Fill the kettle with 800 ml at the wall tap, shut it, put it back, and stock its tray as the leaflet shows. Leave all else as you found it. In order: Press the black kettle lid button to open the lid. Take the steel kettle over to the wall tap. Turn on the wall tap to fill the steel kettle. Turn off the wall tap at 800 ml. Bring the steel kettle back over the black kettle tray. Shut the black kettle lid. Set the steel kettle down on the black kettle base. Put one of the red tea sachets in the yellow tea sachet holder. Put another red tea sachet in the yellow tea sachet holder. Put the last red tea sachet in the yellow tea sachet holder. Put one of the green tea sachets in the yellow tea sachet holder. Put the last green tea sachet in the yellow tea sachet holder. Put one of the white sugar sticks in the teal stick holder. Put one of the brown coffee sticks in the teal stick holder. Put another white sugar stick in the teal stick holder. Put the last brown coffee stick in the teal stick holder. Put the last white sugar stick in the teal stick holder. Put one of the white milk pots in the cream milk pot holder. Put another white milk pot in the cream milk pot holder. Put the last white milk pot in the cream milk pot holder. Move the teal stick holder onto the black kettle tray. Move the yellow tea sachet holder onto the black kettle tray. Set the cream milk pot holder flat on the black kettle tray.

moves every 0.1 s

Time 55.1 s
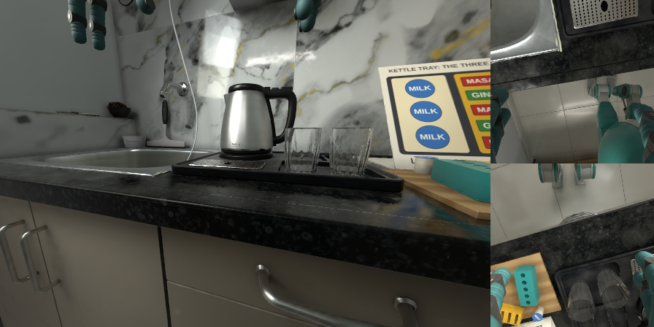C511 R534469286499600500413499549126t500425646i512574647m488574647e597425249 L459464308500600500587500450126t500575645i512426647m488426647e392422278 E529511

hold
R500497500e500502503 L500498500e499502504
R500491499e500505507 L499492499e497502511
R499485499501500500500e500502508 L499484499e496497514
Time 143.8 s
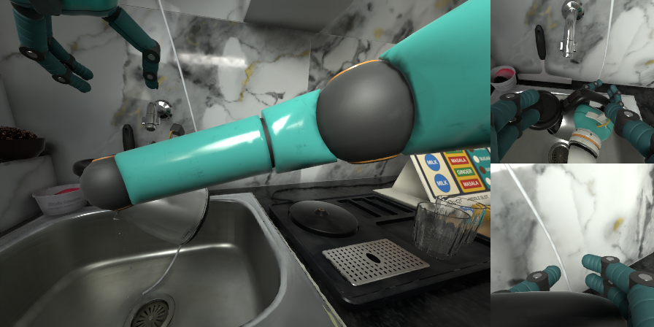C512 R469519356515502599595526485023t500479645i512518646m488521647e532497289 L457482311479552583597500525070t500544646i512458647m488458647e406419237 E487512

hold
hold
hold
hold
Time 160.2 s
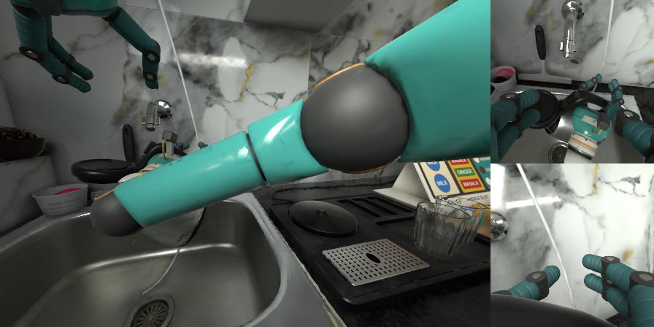C512 R468513356513475596597521492023t500479645i512519647m488520647e527499286 L457482311479552583597500525070t500544646i512458647m488458647e406420237 E487512

hold
Ri500499500
hold
hold
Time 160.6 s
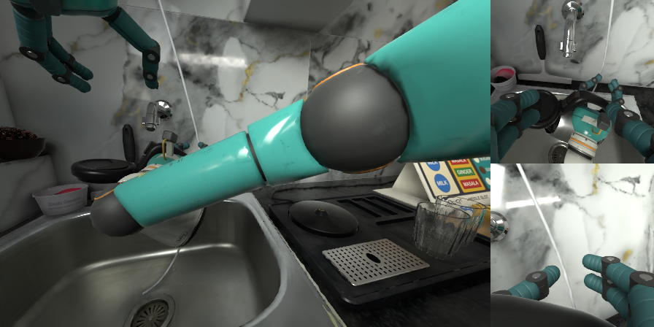C512 R468513356513475596597521492023t500479645i512518646m488520647e527499286 L457482311479552583597500525070t500544646i512458647m488458647e406420237 E487512

hold
hold
hold
hold
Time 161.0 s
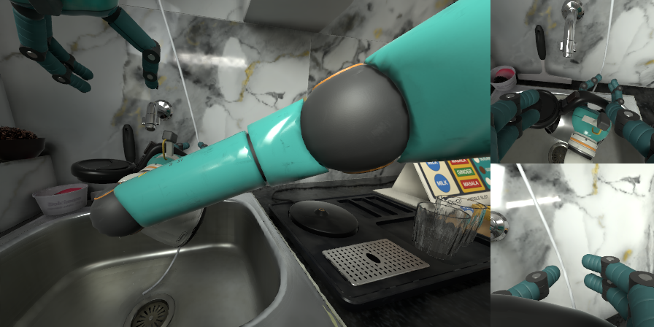C512 R468513356513475596597521492023t500479645i512518646m488520647e527499286 L457482311479552583597500525070t500544646i512458647m488458647e406420237 E487512

hold
hold
hold
hold
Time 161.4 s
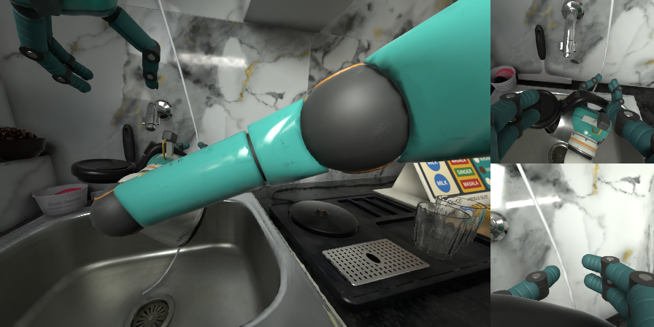C512 R468513356513475596597521492023t500479645i512518646m488520647e527499286 L457482311479552583597500525070t500544646i512458647m488458647e406420237 E487512

hold
hold
hold
hold
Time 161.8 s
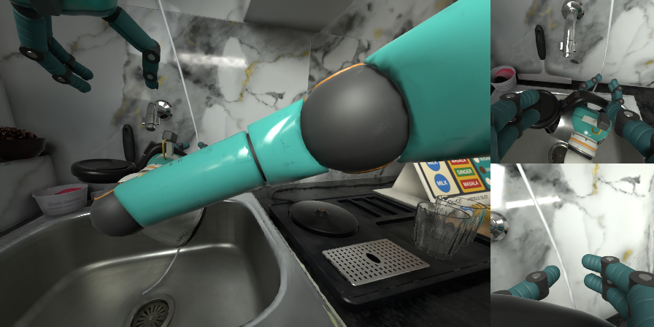C512 R468513356513475596597521492023t500479645i512518646m488520647e527499286 L457482311479552583597500525070t500544646i512458647m488458647e406420237 E487512

hold
hold
R500496499
R500496498496500503500
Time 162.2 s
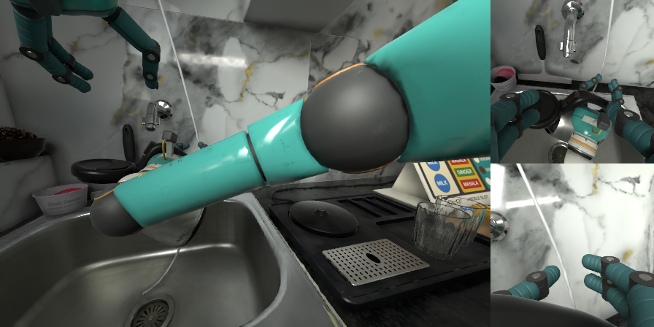C512 R468513356513475596597521492023t500479645i512518646m488520647e527499286 L457482311479552583597500525070t500544646i512458647m488458647e406420237 E487512

R501497499494500503500
R501499500492500504500
R502501501491500505500i500502500
R503502502491500506500i500501500
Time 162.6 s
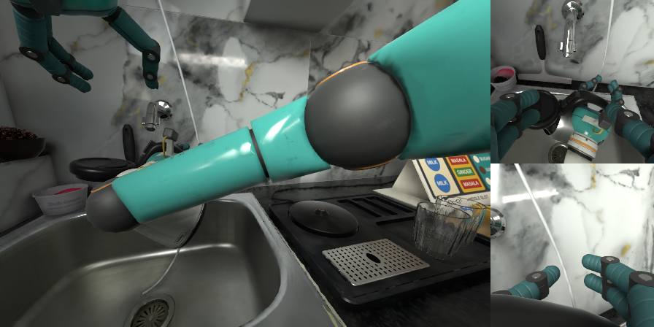C512 R468514356514481597597522491023t500479645i512518646m488520647e529498287 L457482311479552583597500525070t500544646i512458647m488458647e406419237 E487512

R504503502490500507500i500501500
R504503502488499509500i500499500
R505504503487499510500t500501500
R506505502488500510500
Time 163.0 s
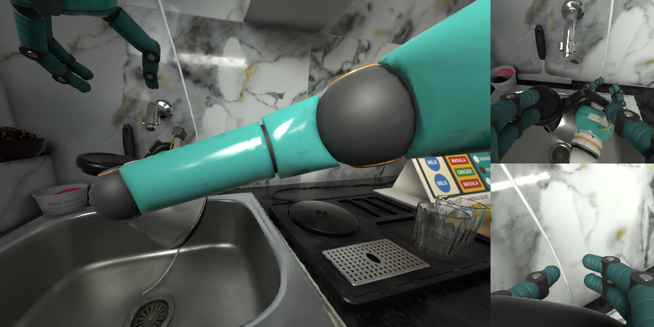C512 R470517357514494599595529488023t500479645i512519646m488520647e532498289 L457482311479552583597500525070t500544646i512458647m488458647e406419236 E487512

R506506502488500511500
R507506502487499512500
R508505502487500512500
R509505502488501512500
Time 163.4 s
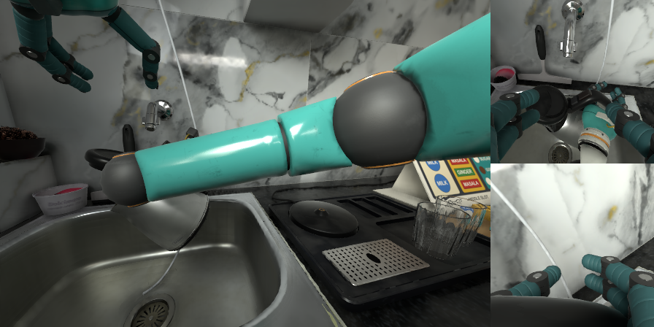C512 R473522358514509599591539484022t500480645i512518646m488521647e537499290 L457482311479552583597500525070t500544646i512458647m488458647e406419237 E487512

R510505502489501513500
R512505502490501514500
R513504502491502514500t500499500
R515503502491502514500
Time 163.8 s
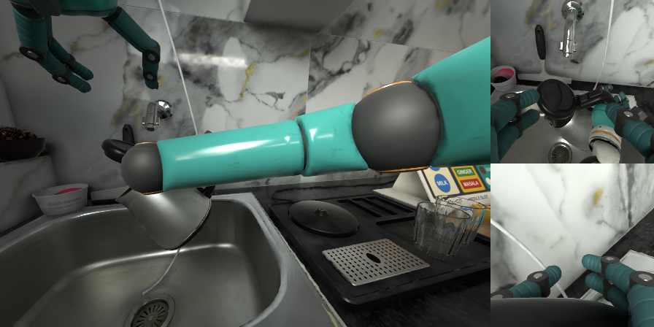C512 R478525360513521597583551478022t500480645i512518646m488521647e543501292 L457482311479552583597500525070t500544646i512458647m488458647e406419236 E487512

R516504501491502514500
R516503501491503514500 L502499499
R516504501491503515500 L507497499500501500500
R516504500491503515500 L514495499500502500500
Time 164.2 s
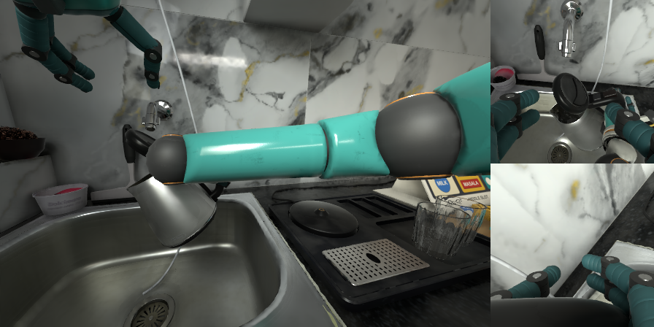C512 R484528361513529595575560471024t500479645i512518646m488523647e551503293 L457482311479552583597500525070t500544646i512458647m488458647e407419237 E487512

R517504500491504515500 L518494499500502500500
R516503499492504515500t500501500m500496499 L519494499500502500500
R516503499492504515500i500499500m500495499 L519494499500503500500
R516503499492504515500 L519494500501503500500
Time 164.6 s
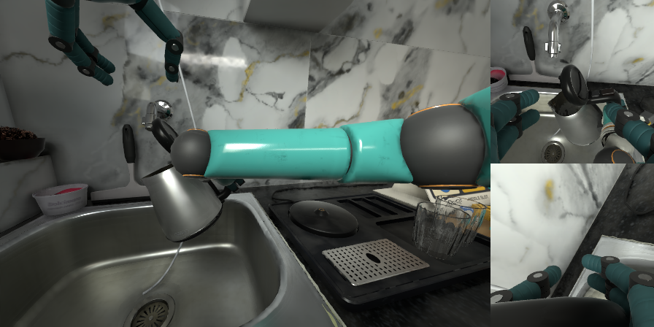C512 R493532361513539591561569462023t500480645i512518646m488524647e559506292 L466480311482552584598500521070t500544646i512458647m488458647e412418239 E487512

R515503498493504515500 L518494499500502500500
R514503497494504515500 L519494499500502500500
R513503497494503515500t500499500m500495499e515504499 L519493499500503500500e514494502
R512502497494503514500i500501500e514503499 L519494499500503500500
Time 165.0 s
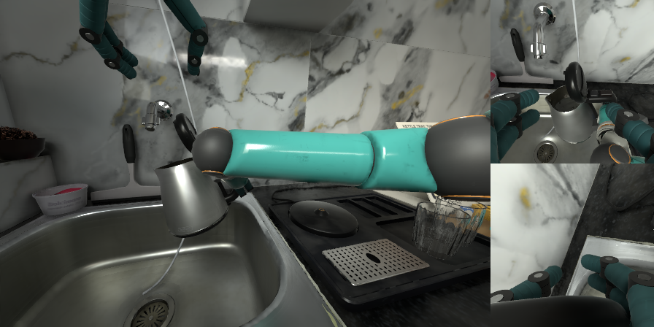C512 R499535361511545588548575455023t500481645i512517646m488525647e565509292 L474477311485552584599500517070t500544646i512458647m488458647e417416241 E487512

R511501497494503513500e513504498 L516494499
R510500498495503513500e512504498 L513496499500502500500
R509500498495503513500i500499500m500493499 L509497499
R508499497496503512500t500501500 L505498499
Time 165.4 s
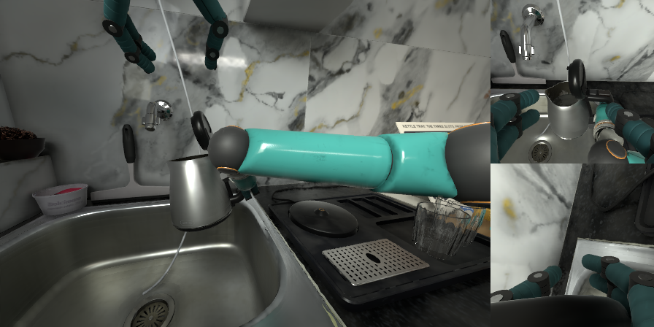C512 R504537360510550586538578450024t500480645i512518646m488526647e570510291 L480476311488552585599500514070t500544646i512458647m488458647e421414242 E487512

R507499497496502510500m500492499
R505499498497502509500t500502499i500499499
R503498498498501509500 L500499499
Rt500499500
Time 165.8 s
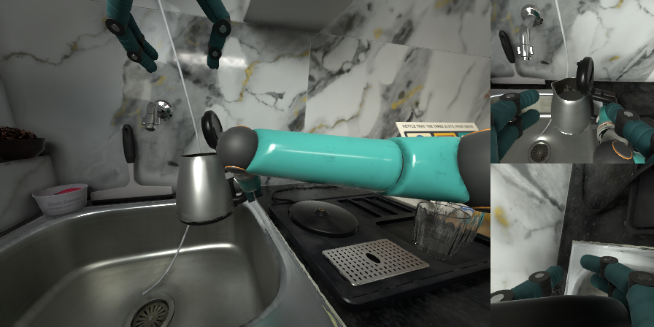C512 R506538360509552585532580448022t500482644i512516646m488527647e573512290 L481475311488552585599500514070t500544646i512458647m488458647e422414242 E487512

R501496498498500507500i500501501m500491499
Rt500499500i500500501m500490498
Rt500501500i500499500m500489498
R499496498499500506500
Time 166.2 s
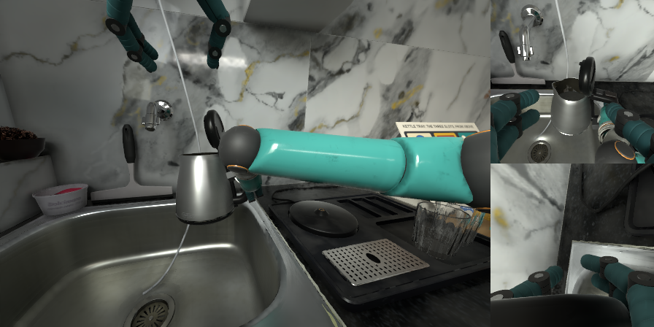C512 R506538360509552585531580448023t500482645i512517646m488528647e573512290 L481475311488552585599500514070t500544646i512458647m488458647e422414242 E487512

hold
R500497498
hold
Rt500499500m500489499
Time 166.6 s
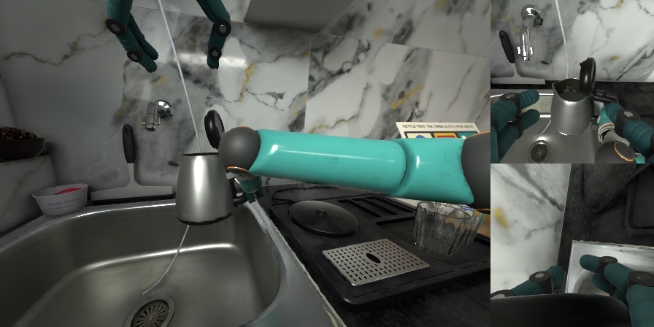C512 R506538360509551585531580449022t500482645i512516646m488528647e573512289 L481475311488552585599500514070t500544646i512458647m488458647e422414242 E487512

Ri500501500
hold
hold
Rt500502500i500498500m500487498
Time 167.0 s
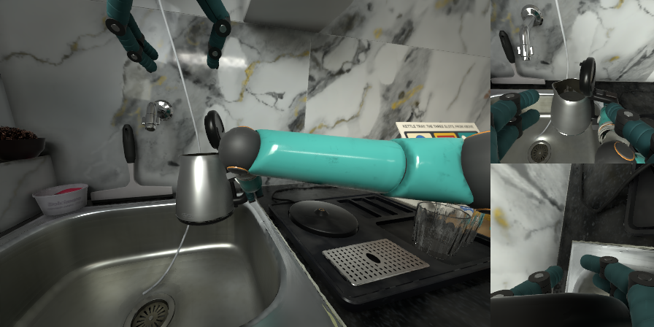C512 R506538360509552585531580448024t500482645i512517646m488529648e573512289 L481475311488552585599500514070t500544646i512458647m488458647e422414242 E487512

Rt500503499i500497499m500486497
Rt500503499
Rt500501500i500499500
Rt500499500i500501500m500488498
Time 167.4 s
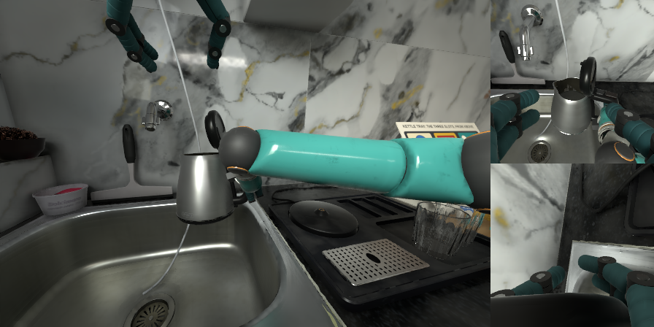C512 R506538360509551585531580448020t500484644i512514645m488529647e573512289 L481475311488552585599500514070t500544646i512458647m488458647e422414242 E487512

hold
Rt500498501i500502501m500488499
Rt500500501i500501500
Rt500503499i500499500m500486498
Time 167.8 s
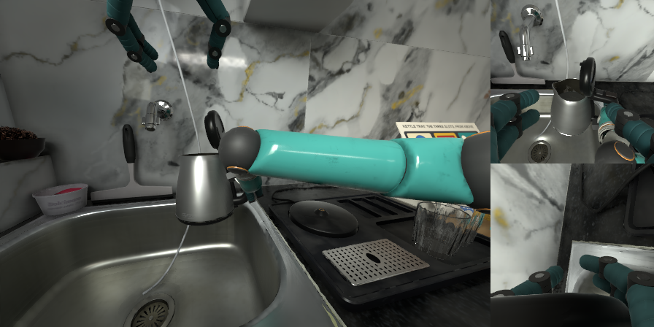C512 R506538360509552585531580448023t500482645i512516646m488529648e573512290 L481475311488552585599500514070t500544646i512458647m488458647e422414242 E487512

Rt500503499
Rt500500499m500487498
Rt500498500i500501500
Rt500497501i500502501m500488499
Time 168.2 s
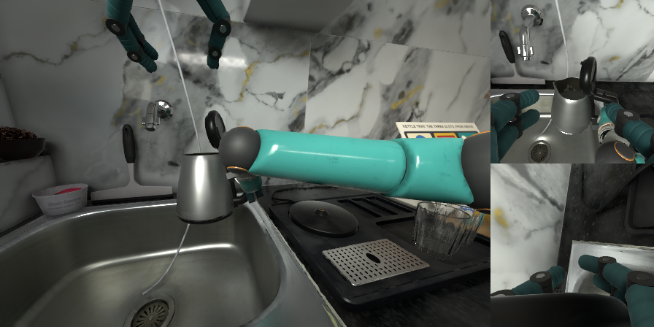C512 R506539360509552585531580448021t500483644i512515645m488529647e573512289 L481475311488552585599500514070t500544646i512458647m488458647e422414242 E487512

Rt500499500i500501500m500487498
Rt500502499i500498499m500485497
Rt500503499i500498499 L500499501
R498496498499496506500t500503499i500498499 L500499509501501500500
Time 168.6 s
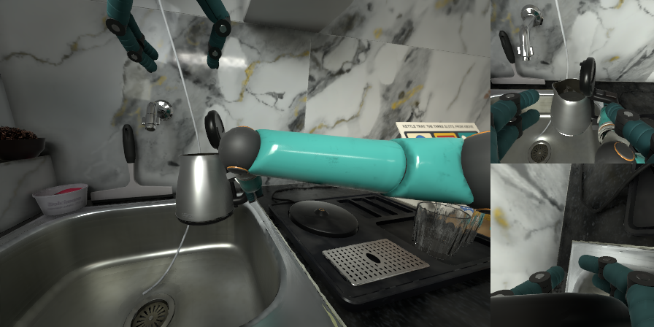C512 R506538360509552585531580448020t500484644i512514645m488529647e573512290 L481475312488552585599500514070t500544646i512458647m488458647e422414242 E487512

R497496499500492507500t500504499i500498499m500484497 L501499519501502500500
R498496499501491507500i500498500 L502500526500503500500
R498495499501491507500t500501500i500499500m500485498 L502500529500504500500
R498495499500490507500t500499500i500501500m500486498 L501501528500504500500e501508508
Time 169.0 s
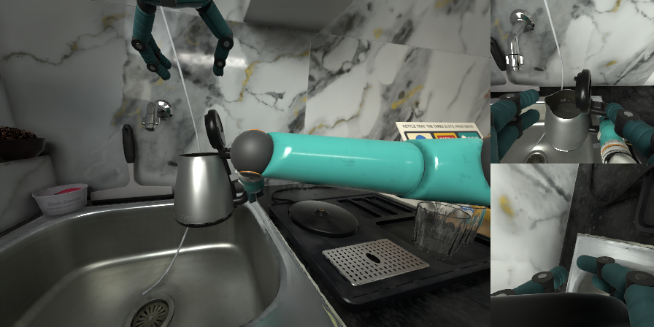C512 R505538360499549587535582454017t500486643i512513645m488529647e578512289 L481475321491552585599500511070t500544646i512458647m488458647e421418246 E487512

R497496498499490507500t500497501i500502501m500487499 L501503526500503500500e503507508
R498496498500490507500t500497501i500503501m500488498 L502503524501503500500
R497495499500490508500 L501504523501503500500
R498496499499492507500i500501500m500486498 L501506522
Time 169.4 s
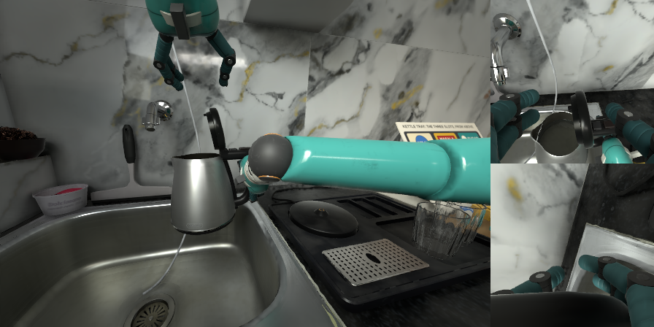C512 R503538360483545588540584464021t500483644i512515645m488529647e585511287 L482477334495552585600500506070t500544646i512458647m488458647e422422250 E487512

R498496499498493506500t500502500i500499500 L501506521500502500500
R499497499497495506500t500503499i500498499m500485497 L501505518500503500500
R500496499497497506500t500503499m500484497 L501505515
Ri500499500m500485498 L500503509501501500500
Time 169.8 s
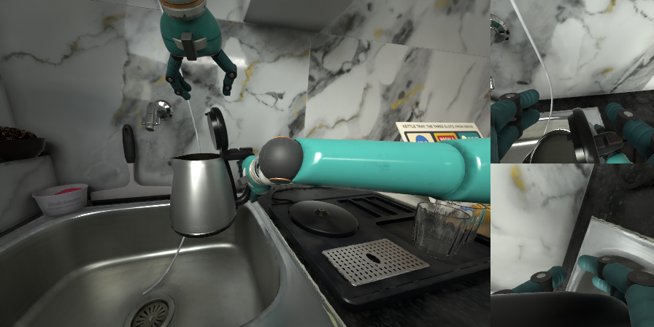C512 R503538361476543587542585469019t500485643i512514645m488529647e588511287 L483480343498552585600500503070t500544646i512458647m488458647e424426254 E487512

R500496498495500505500t500500501 L500501504
Ri500501500m500486498
Rt500499500i500501500m500486498
R500497499495500504500t500498500i500502500m500487498 L501499499
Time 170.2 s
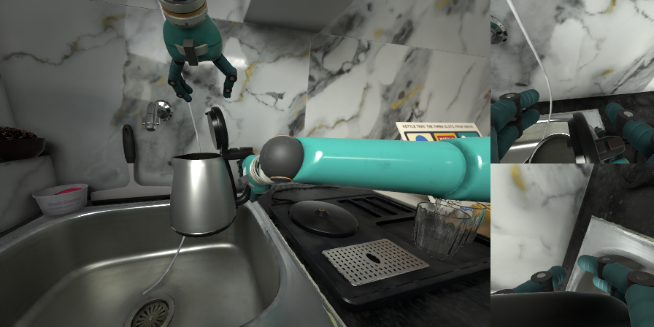C512 R503537360476544586542585468020t500484644i512514645m488530647e588511287 L483481344498552586600500502070t500544646i512458647m488458647e424427254 E487512

Rt500497501i500502501m500488499
R500496498t500499501m500487499
Rt500503499i500498500m500485498 L500501498
Rm500484497 L501509495
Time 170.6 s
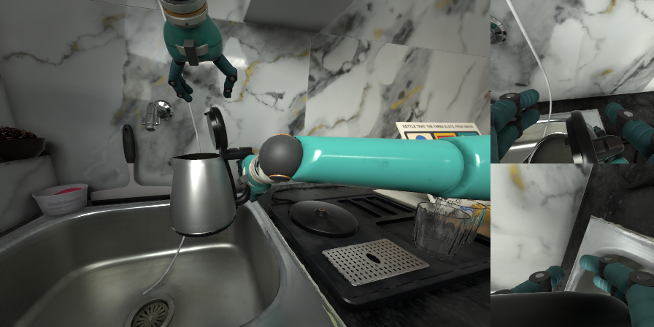C512 R503538360476545586543584468023t500483645i512515646m488530648e588510287 L483481344498551586600500502070t500544646i512458647m488458647e424427255 E487512

Rt500502499i500499499m500485497 L499519491e498504502
Rt500499500i500501500m500486498 L493523490e493505501
Rt500498501m500487499 L484520490
L476515491
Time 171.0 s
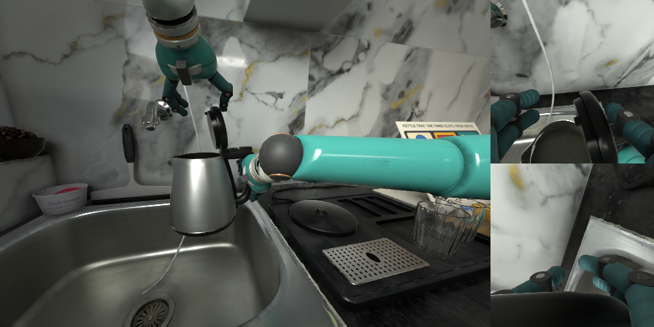C512 R503537360476545586543584468021t500483644i512515645m488530648e588510287 L479490341498552586600500502070t500544646i512458647m488458647e420429255 E487512

Rt500501500m500486498 L471510493
L469513494
Rt500501500 L471516495e478508491
Rm500486498 L475519495e482508493
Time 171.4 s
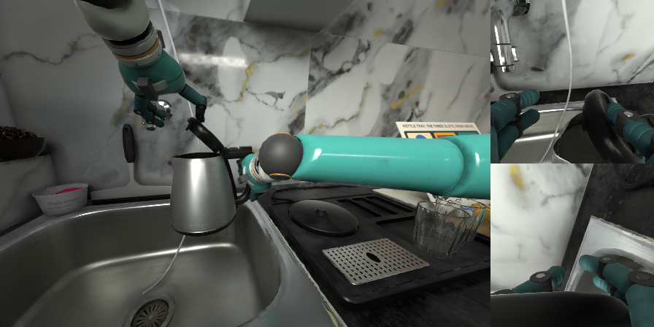C512 R503537361476545586543584468021t500484644i512515645m488530648e588510287 L468495339498552586600500502070t500544646i512458647m488458647e410433251 E487512

Rt500499500 L478521495
Ri500501500m500487498 L483524496
Rt500498500 L489519497
Rt500499500 L493515498
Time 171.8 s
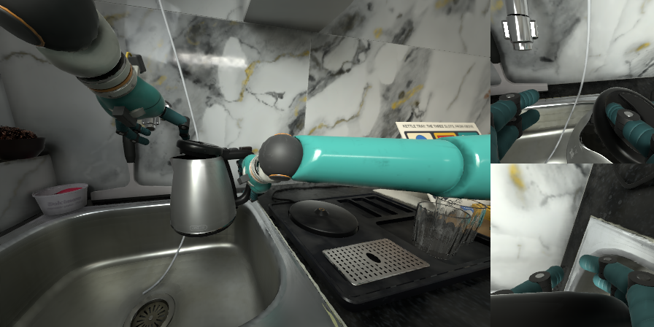C512 R503537360476545586543584468023t500483644i512515645m488530648e588510287 L460504337499552586600500502070t500544646i512458647m488458647e404439251 E487512

Rt500502500i500499500m500485498 L496513498
Rt500505498i500497499m500483497 L497512498
Rt500506498i500496499 L497511499
Rt500503499 L498508499
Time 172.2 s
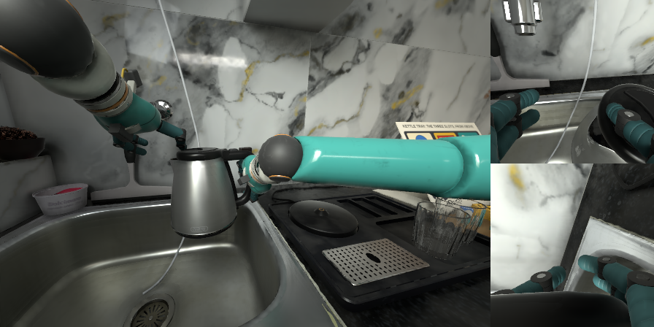C512 R503538360477545586544584468019t500486643i512514645m488530648e588510287 L457510337499551586600499502070t500545646i512458647m488458647e403443251 E487512

Rt500500501i500499500m500484497
Rt500498501i500502501m500485498 L500502498t500498500
Rt500497501i500503501m500486498
Rt500496501i500504501m500487498 L501500498
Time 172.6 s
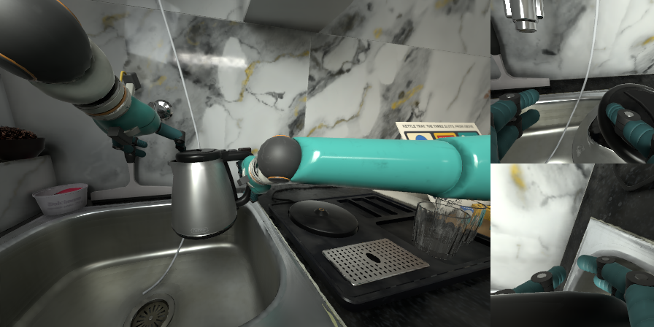C512 R503538360477545586545584469020t500485644i512513645m488531648e587510287 L457511337499551586600499502070t500545646i512458647m488458647e402443251 E487512

L501490495
Rt500499500i500501500m500486498 L501479490499500501500e501481491
Rt500503499i500498500m500485498 L500474483496499500500e500474485
R503497498495500506500t500506498i500496499m500483497 L496478477491497498500t500501500e498474481
